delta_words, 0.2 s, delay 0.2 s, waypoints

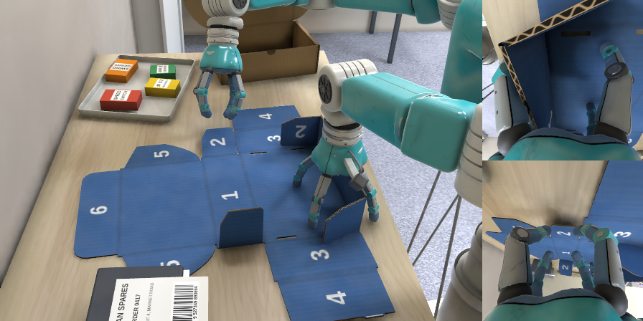R -43 516 827, -7 86 -50, 82 -24 -53, 48, tips 0 -31 124, 30 0 123, 0 30 123, -30 0 123. L 158 559 624, 2 100 0, -60 2 -80, 126, tips 0 71 123, 71 0 123, 0 -70 123, -71 0 123. Base. Camera 573, 0 61 79, 100 0 0

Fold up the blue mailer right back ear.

R left 3 down 34 near 3 ccw 2 tipright 6 open 1t500500500i501500500m500500500r500500500 L right 3 down 16 away 2 tipaway 2 cw 2 tipright 4 close 13t500486504i500500500r511500503 B500500500
